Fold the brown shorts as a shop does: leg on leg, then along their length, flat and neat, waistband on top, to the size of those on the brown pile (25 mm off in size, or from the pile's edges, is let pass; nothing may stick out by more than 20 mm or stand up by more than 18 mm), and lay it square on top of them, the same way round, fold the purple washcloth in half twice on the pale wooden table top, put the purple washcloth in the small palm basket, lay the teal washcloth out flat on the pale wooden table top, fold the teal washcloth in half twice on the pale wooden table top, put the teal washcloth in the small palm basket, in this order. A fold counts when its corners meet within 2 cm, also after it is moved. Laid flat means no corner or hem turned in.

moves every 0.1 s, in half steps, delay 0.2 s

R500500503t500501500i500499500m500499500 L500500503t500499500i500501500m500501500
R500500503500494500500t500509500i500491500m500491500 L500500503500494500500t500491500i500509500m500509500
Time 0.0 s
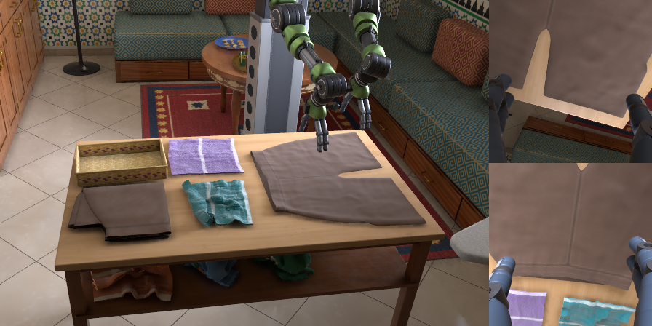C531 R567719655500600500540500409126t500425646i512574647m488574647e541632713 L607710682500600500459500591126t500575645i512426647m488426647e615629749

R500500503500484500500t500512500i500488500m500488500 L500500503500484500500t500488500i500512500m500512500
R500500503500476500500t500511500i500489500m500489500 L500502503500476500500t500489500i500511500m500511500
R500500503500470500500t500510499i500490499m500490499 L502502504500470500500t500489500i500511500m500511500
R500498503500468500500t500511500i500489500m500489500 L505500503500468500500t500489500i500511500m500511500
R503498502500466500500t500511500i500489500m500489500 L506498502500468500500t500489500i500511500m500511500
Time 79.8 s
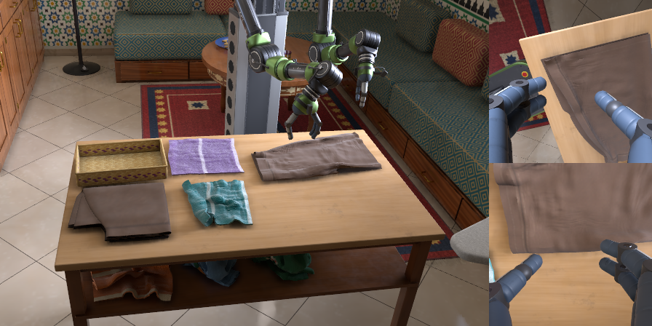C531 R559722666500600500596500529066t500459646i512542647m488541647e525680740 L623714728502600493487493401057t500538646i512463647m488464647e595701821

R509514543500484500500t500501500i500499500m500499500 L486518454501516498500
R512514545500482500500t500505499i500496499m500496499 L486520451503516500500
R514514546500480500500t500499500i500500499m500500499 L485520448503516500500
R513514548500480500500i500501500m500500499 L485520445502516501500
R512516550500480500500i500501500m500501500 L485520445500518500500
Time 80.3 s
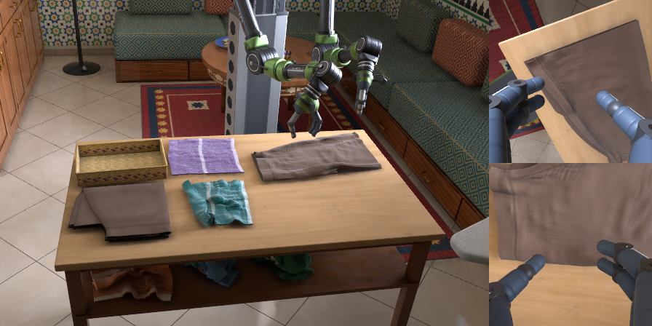C531 R562724675500600500591500541059t500462646i512538647m488538647e523685747 L621718718501600494476495403059t500539645i512462647m488462647e597699813

R513516551500480500500i500501501 L486520444501518498500
R513516551500480500500 L484520442503518500500
R512516552500480500500 L484520442503518500500
R513516551500480500500 L484522442502518501500
R513516551500480500500 L485520445500518500500
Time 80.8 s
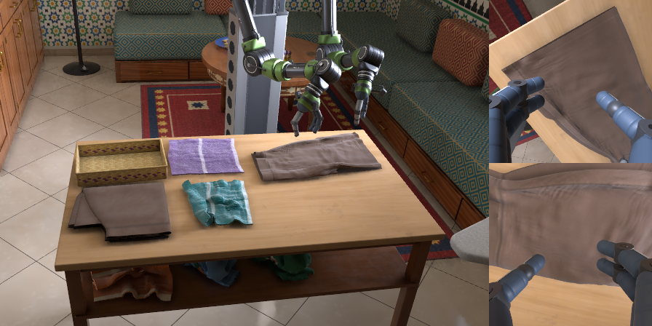C531 R565728686500600500584500555060t500461645i512538647m488538646e520690756 L617722705501600496463497407059t500539645i512462647m488462647e600696802

R513516548501480498500 L484520447500518500500
R511516547501480498500 L485520448501516498500
R511514544500482500500 L486518451503516500500
R512514542500482500500 L486516454502516501500
R511512540500484500500 L488516458500514500500
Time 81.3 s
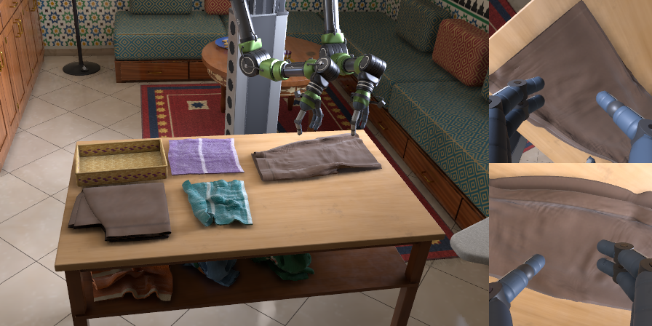C531 R568731697500600500574500567060t500461645i512538647m488538646e517694764 L614727692500600498450498413059t500539645i512462647m488462647e601692791

R510512539500486500500 L489516460500512500500
R507510535500486500500 L491514464500512500500
R507510529500488500500 L491510467500510500500
R504508525500490500500 L492510473500508500500
R505508521500492500500 L493510478501508498500
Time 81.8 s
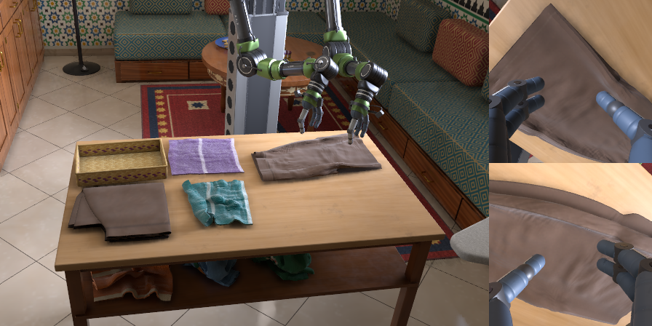C531 R571733705500600500565500576060t500461645i512538647m488538646e514696769 L612731682500600500441500419059t500539645i512462647m488462647e602686781

R502504514 L495506487
L496502495500502500500
hold
R499502502
hold
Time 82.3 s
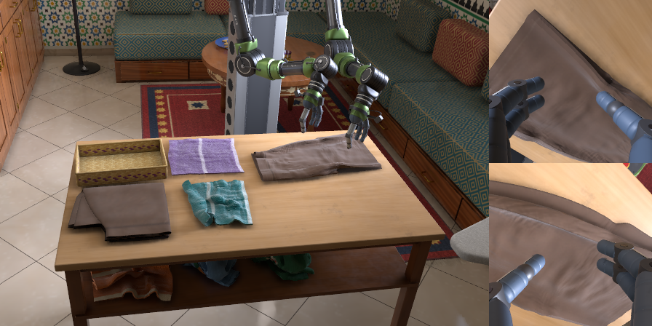C531 R572735709500600499561501580060t500461645i512538647m488538646e512697771 L611732678501600500437501422059t500539645i512462647m488462647e603683776

hold
B502505494
B505514484
B508524473
B511533463
R508502503 B515541453
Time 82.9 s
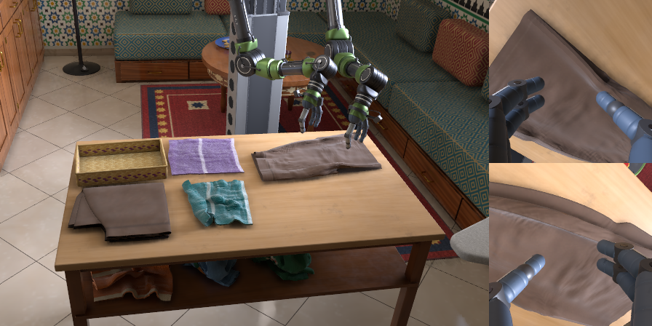C531 R571735708500600500562500578060t500461645i512538647m488538646e514697772 L609732676501600500436500424059t500539645i512462647m488462647e605683774

B518548445
B521554438
B523558433
B524560429
B524562428
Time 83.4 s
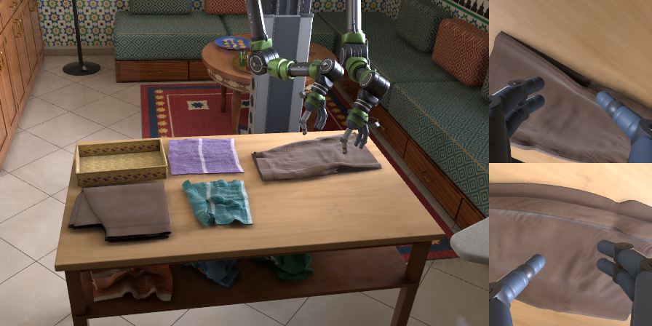C531 R574735703500600500576500565060t500461645i512538647m488538646e529697776 L606732664500600500422500437059t500539645i512462647m488462647e619683762

B524562428
B524560430
B522557433
B520552439
B518546446
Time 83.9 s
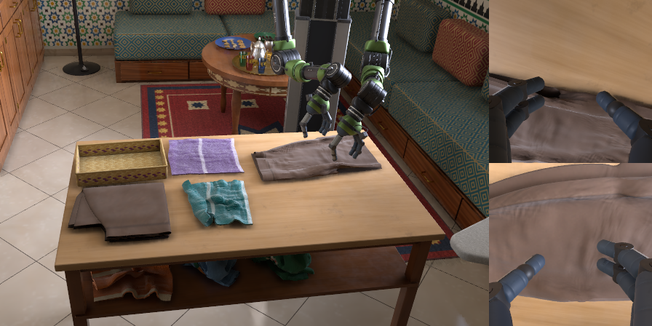C531 R575735695500600500591501542060t500461645i512538647m488538646e552697777 L595732649500600500408500460059t500539645i512462647m488462647e634683739

B515539454
B511531463
B508522474
B504513485
hold
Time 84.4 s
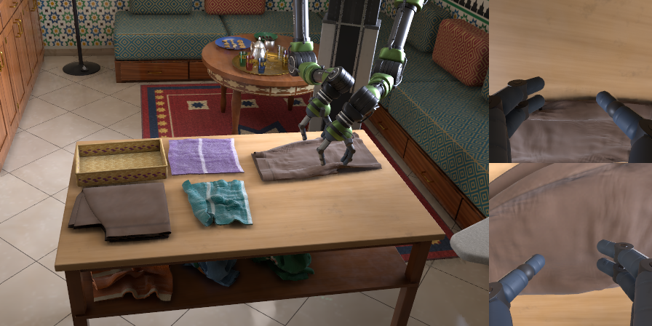C531 R575735688500600500597500524060t500461645i512538647m488538646e567697775 L585732640500600500402500479059t500539645i512462647m488462647e640683721

hold
hold
hold
hold
hold
